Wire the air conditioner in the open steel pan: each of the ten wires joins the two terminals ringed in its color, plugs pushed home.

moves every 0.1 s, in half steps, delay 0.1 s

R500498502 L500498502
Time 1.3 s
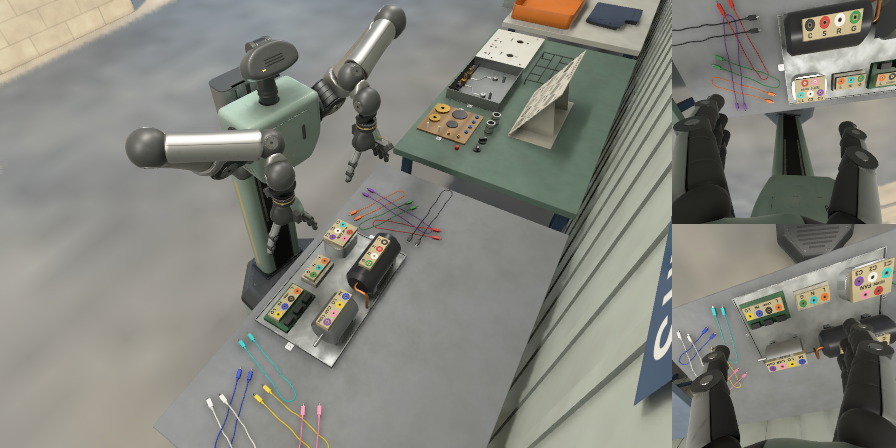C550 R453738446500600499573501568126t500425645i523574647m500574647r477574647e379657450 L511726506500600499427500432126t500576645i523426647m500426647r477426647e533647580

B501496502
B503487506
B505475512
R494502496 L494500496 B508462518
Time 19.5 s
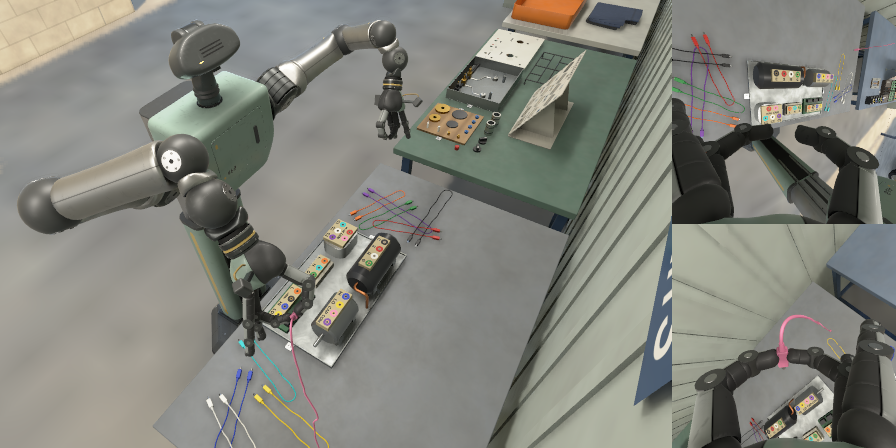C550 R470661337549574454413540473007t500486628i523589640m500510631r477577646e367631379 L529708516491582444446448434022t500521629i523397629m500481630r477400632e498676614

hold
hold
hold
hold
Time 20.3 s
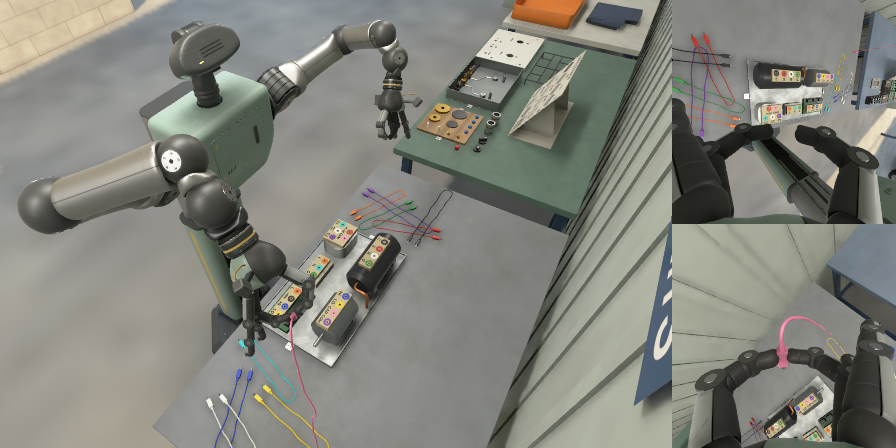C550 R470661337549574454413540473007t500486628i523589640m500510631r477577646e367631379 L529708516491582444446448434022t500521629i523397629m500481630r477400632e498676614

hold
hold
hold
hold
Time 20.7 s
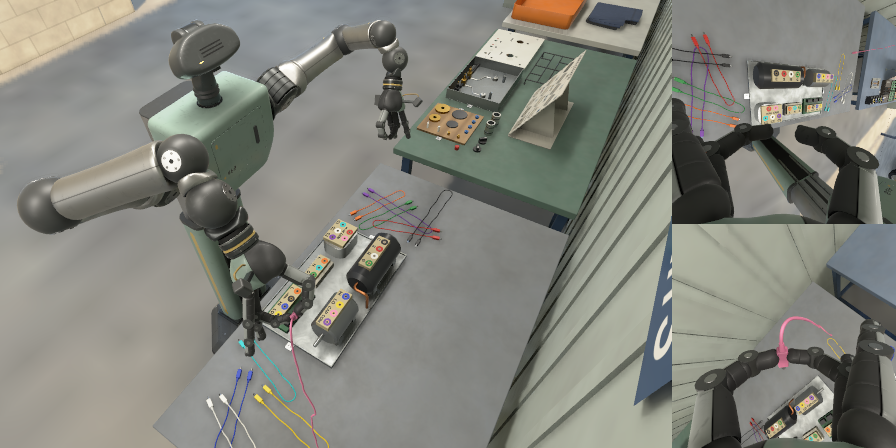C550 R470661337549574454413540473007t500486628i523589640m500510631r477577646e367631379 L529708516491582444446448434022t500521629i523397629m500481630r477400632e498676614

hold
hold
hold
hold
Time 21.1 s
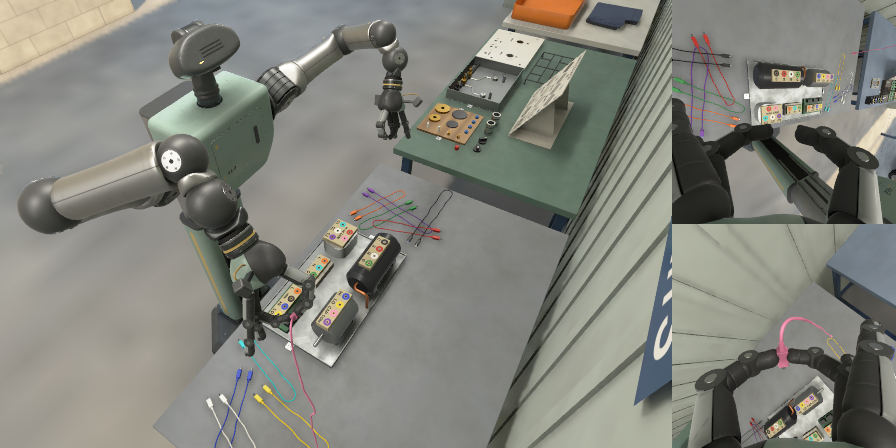C550 R470661337549574454413540473007t500486628i523589640m500510631r477577646e367631379 L529708516491582444446448434022t500521629i523397629m500481630r477400632e498676614

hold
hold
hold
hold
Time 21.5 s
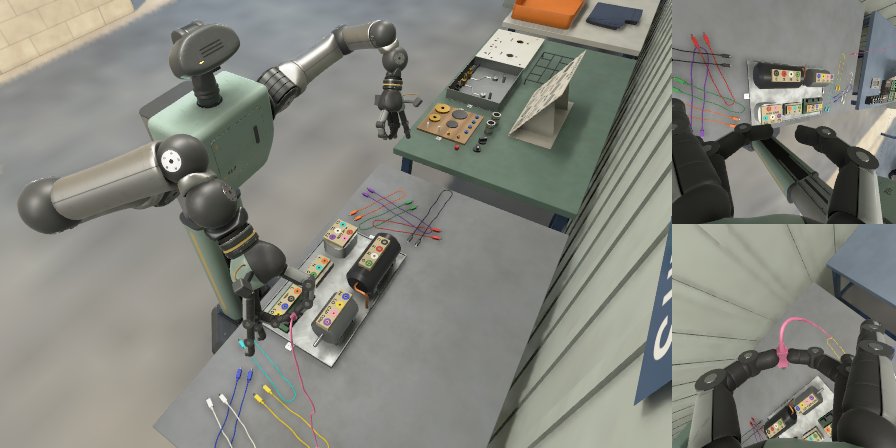C550 R470661337549574454413540473007t500486628i523589640m500510631r477577646e367631379 L529708516491582444446448434022t500521629i523397629m500481630r477400632e498676614

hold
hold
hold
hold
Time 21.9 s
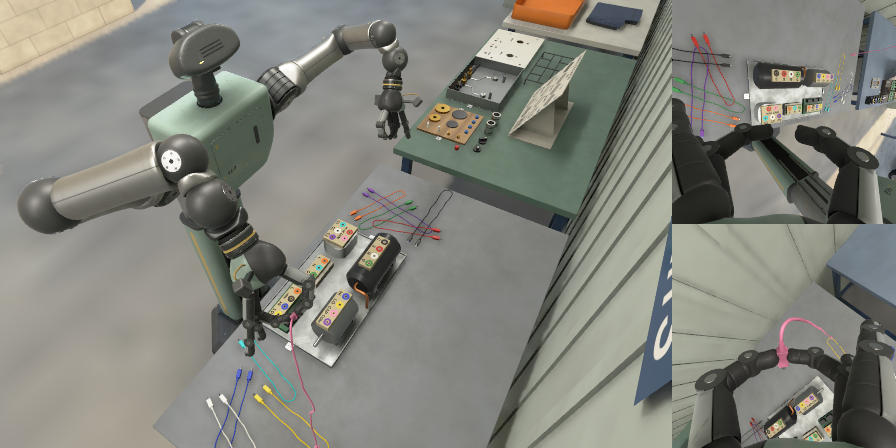C550 R470661337549574454413540473007t500486628i523589640m500510631r477577646e367631379 L529708516491582444446448434022t500521629i523397629m500481630r477400632e498676614

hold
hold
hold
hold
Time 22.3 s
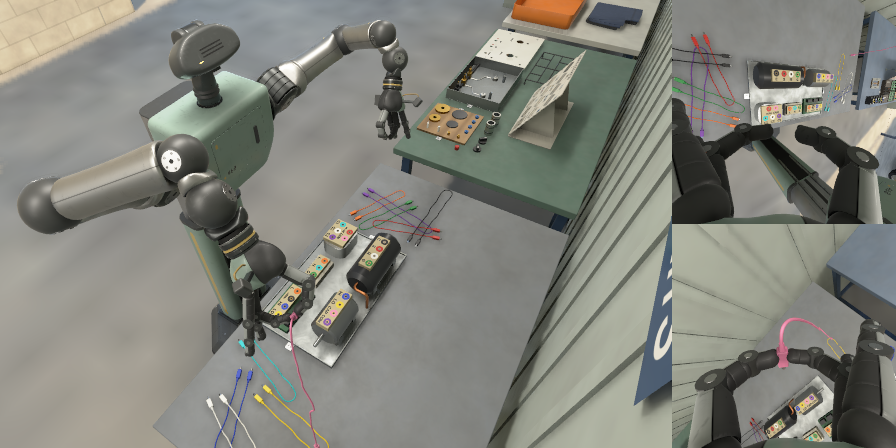C550 R470661337549574454413540473007t500486628i523589640m500510631r477577646e367631379 L529708516491582444446448434022t500521629i523397629m500481630r477400632e498676614

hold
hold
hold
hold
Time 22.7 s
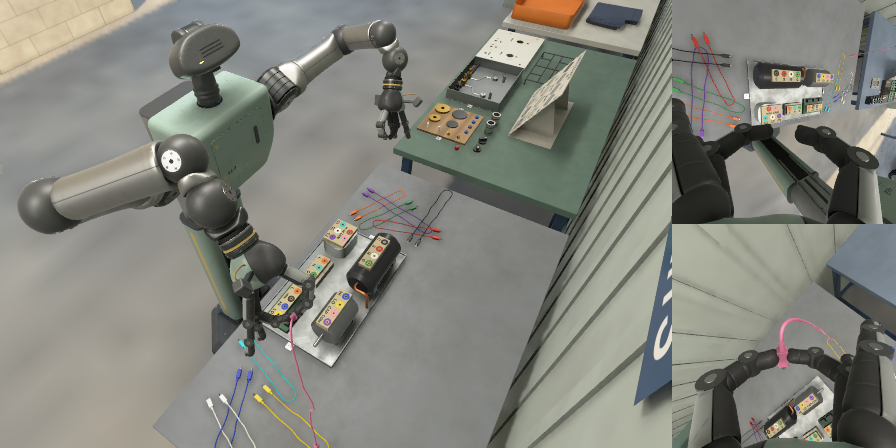C550 R470661337549574454413540473007t500486628i523589640m500510631r477577646e367631379 L529708516491582444446448434022t500521629i523397629m500481630r477400632e498676614

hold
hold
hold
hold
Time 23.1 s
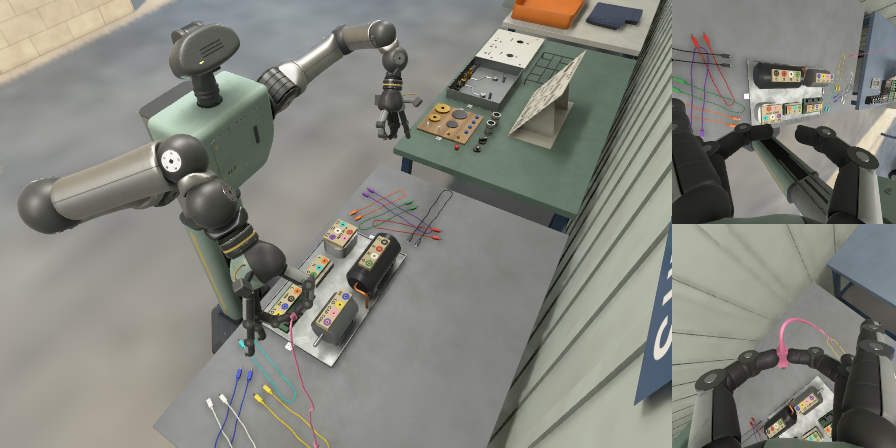C550 R470661337549574454413540473007t500486628i523589640m500510631r477577646e367631379 L529708516491582444446448434022t500521629i523397629m500481630r477400632e498676614

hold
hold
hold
R500498502502502500500
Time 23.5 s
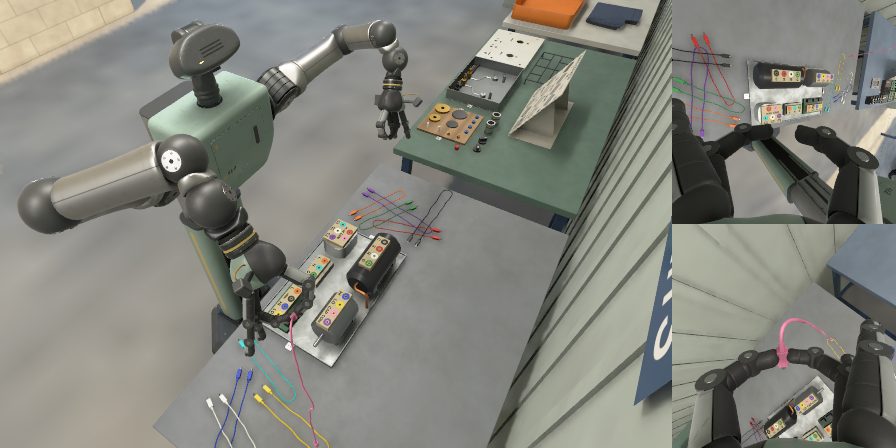C550 R470661337549574454413540473007t500486628i523589640m500510631r477577646e367631379 L529708516491582444446448434022t500521629i523397629m500481630r477400632e498676614

R508492504508506496500
R518488507514508491500
R527490512517512489500
R533496516521516489500
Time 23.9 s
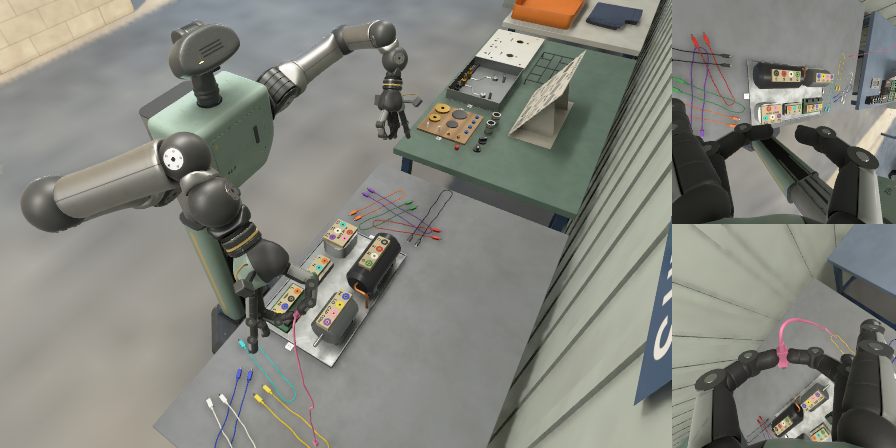C550 R472660337549575457413544478007t500486628i523589640m500510631r477577646e369630379 L529708516491582444446448434022t500521629i523397629m500481630r477400632e498676614

R533498516523516489500
R535494514523516489500t500507496m500488493
R541486516529522484500t500506497m500489494
R549480521537528480500
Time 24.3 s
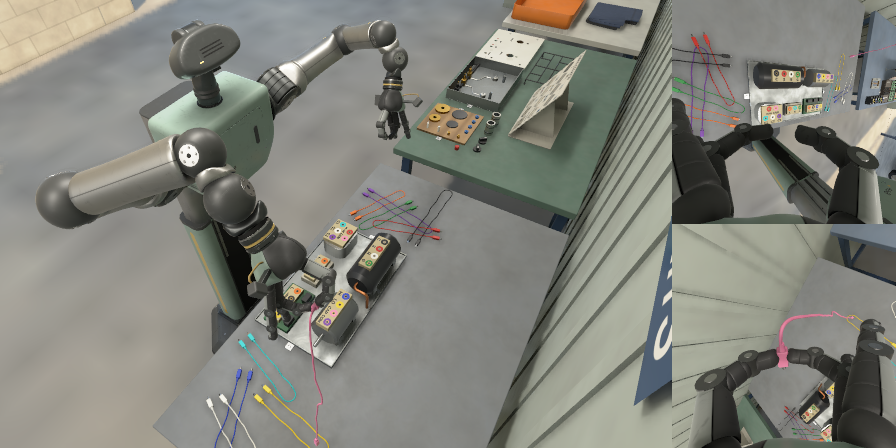C550 R480660341551578463416553497007t500486628i523589640m500510631r477577646e376628380 L529708516491582444446448434022t500521629i523397629m500481630r477400632e498676614

R558484525543530480500t500508496m500487492e553486515
R562488527545532479500t500509495m500485491e551486517
R564488526547534477500t500511494m500483489e553498509
R564488526549534477500t500512493m500481487
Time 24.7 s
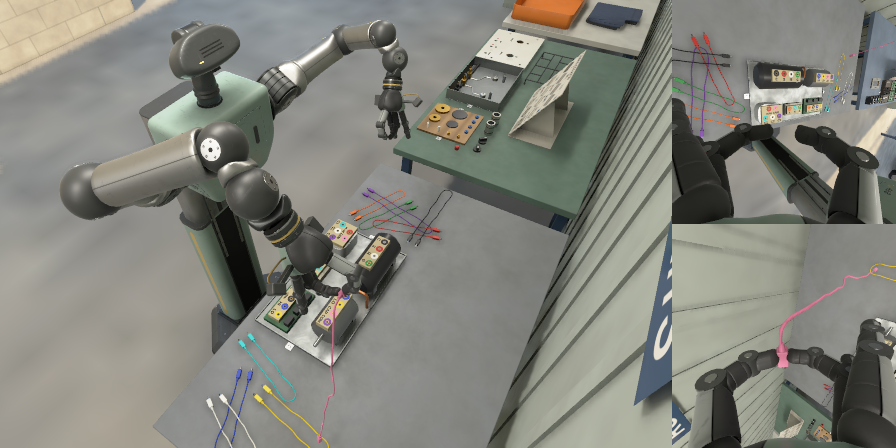C550 R493657346555580475427560532007t500486628i523589640m500510631r477577646e387626382 L529708516491582444446448434022t500521629i523397629m500481630r477400632e498676614

R562488525549534479500t500513492m500479486
R559486523547532481500
R560486525549532481500
R558490525549532483500
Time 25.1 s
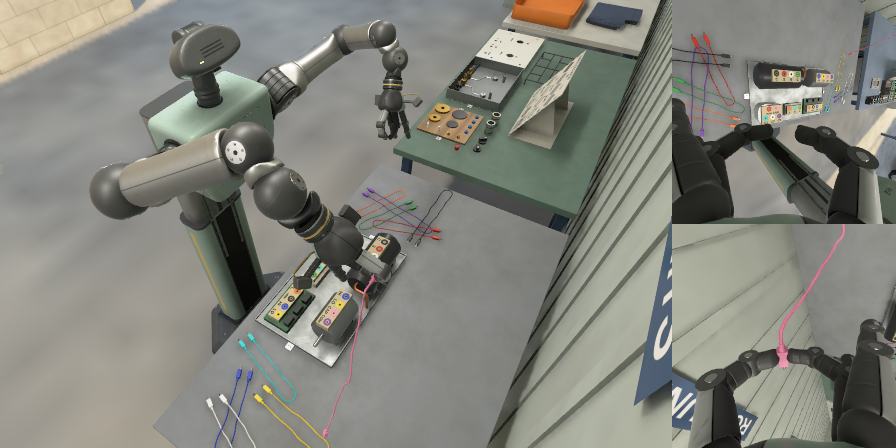C550 R507654352563577489449551569006t500486628i523589640m500510631r477577646e398628383 L529708516491582444446448434022t500521629i523397629m500481630r477400632e498676614

R553494521547530485500
R547500521547528485500
R533506520545526485500
R519512517545526487500
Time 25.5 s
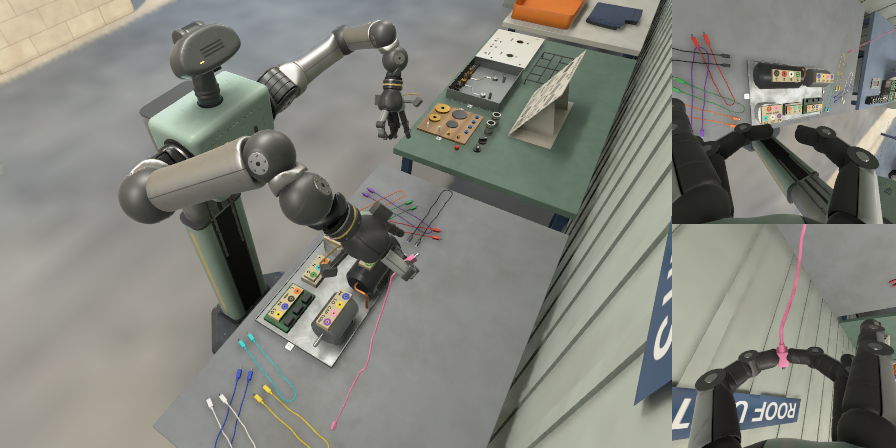C550 R521653358571571502475522594006t500486628i523589640m500510631r477577646e407635382 L529708516491582444446448434022t500521629i523397629m500481630r477400632e498676614

R509516520547526489500
R503522522551528489500
R495526524552526491500
R487528523552522493500
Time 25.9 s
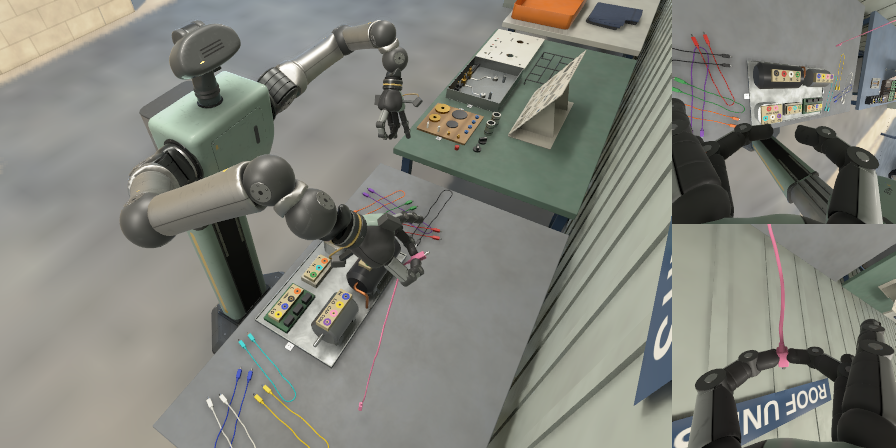C550 R524657362576564510494492600006t500486628i523589640m500510631r477577646e405642376 L529708516491582444446448434022t500521629i523397629m500481630r477400632e498676614

R471534524550520495500
R457540526552520495500t500511493m500481487
R448544529554518497500t500512492m500480486
R446546529552516499500t500513492
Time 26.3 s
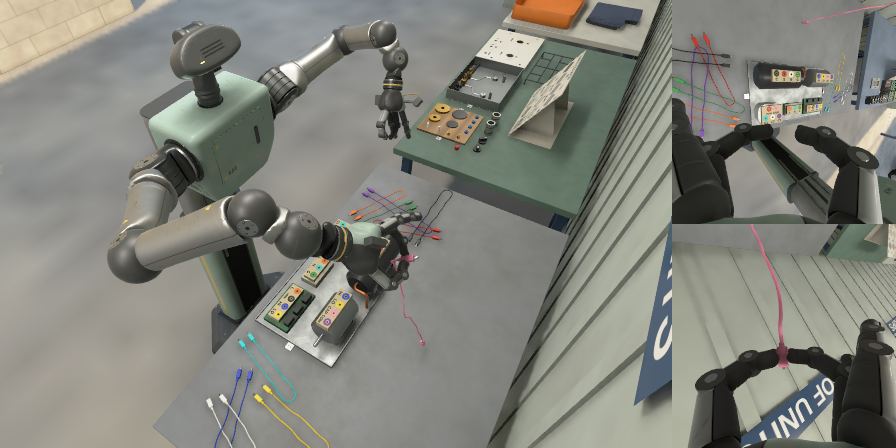C550 R518665368582554520510452587006t500486628i523589640m500510631r477577646e391661365 L529708516491582444446448434022t500521629i523397629m500481630r477400632e498676614

R463530518534510500500
R486510509t500511493m500481487
R500500504502500500500t500510494m500483489
Rt500507496i500499501m500489493r500498500
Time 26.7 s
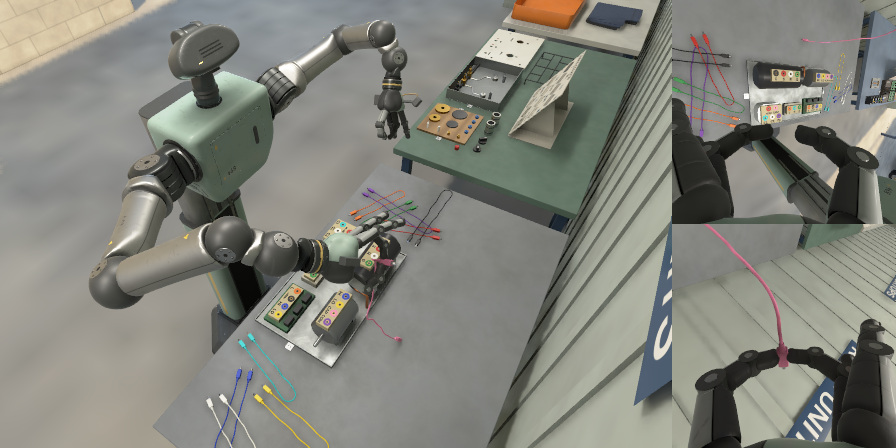C550 R512671371584549525516435575006t500486628i523589640m500510631r477577646e385668363 L529708516491582444446448434022t500521629i523397629m500481630r477400632e498676614

Rt500506497m500490494r500499500
R486510507510502499500
R467536520534510500500r500501500
R454556529552516503500
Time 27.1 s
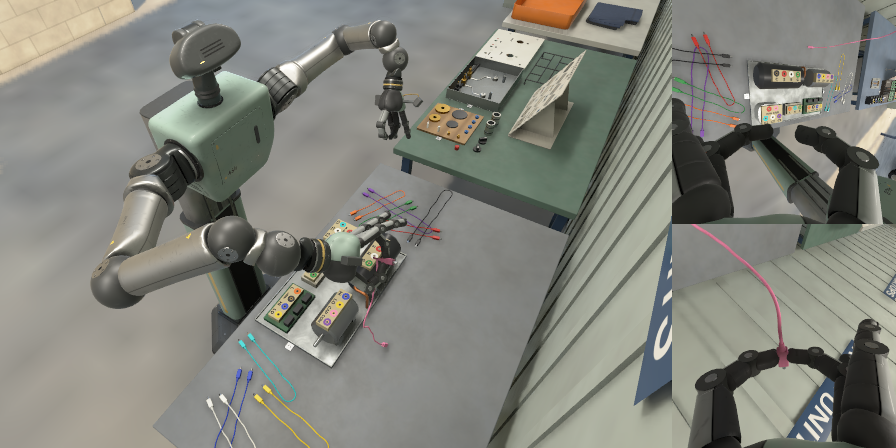C550 R512672372584548526516433573007t500486629i523587641m500510631r477576646e384669363 L529708516491582444446448434022t500521629i523397629m500481630r477400632e498676614

R450564533560518505500i500502498m500489493r500501500e428560496
R456562533558516505500m500489494e430548502
R460564534558516507500m500490494
R462570536561516509500m500489493
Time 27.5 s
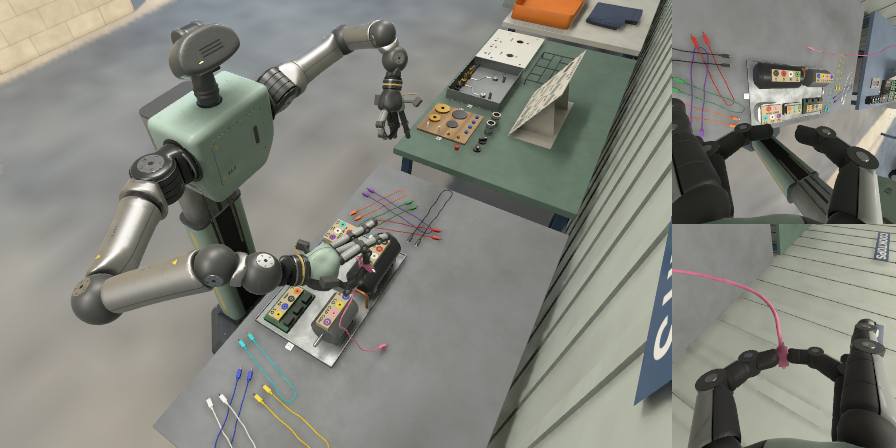C550 R503684379586539533526411538007t500486629i523585642m500510631r477577646e369681362 L529708516491582444446448434022t500521629i523397629m500481630r477400632e498676614

R468572536559514511500m500490494
R474578534559514513500
R478580531559516513500
R480584533559516515500
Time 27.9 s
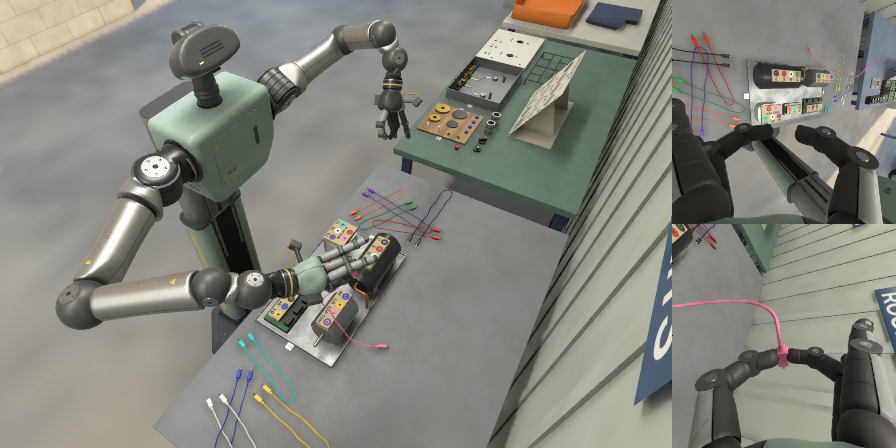C550 R497700387588531538536407493007t500486629i523584643m500510631r477577646e358689364 L529708516491582444446448434022t500521629i523397629m500481630r477400632e498676614

R482582535557514515500
R482584535557516515500
R482586537557516515500
R480590537557516517500e494528508
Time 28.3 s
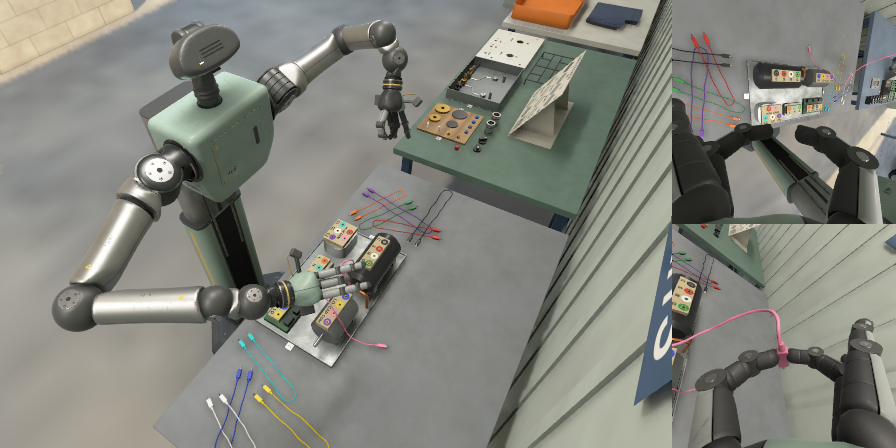C550 R493721395589523538542428445007t500486629i523584643m500510631r477577646e351696367 L529708516491582444446448434022t500521629i523397629m500481630r477400632e498676614

R480594537555514517500e500528506
R482596535551514515500
R486596529545512513500
R487592525539510514500
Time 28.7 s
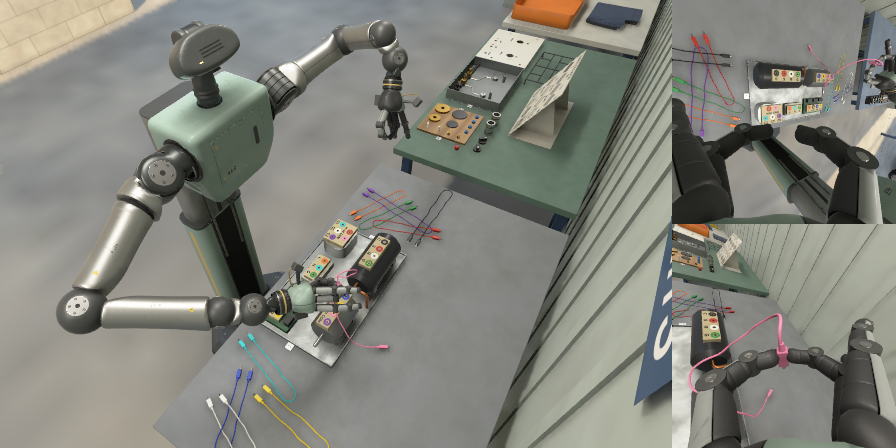C550 R489741403591520537542461418007t500486629i523584643m500510631r477577646e351704369 L529708516491582444446448434022t500521629i523397629m500481630r477400632e498676614

R489584523531510512500
R489576523527508508500
R489566523525508509500
R489558519523506509500
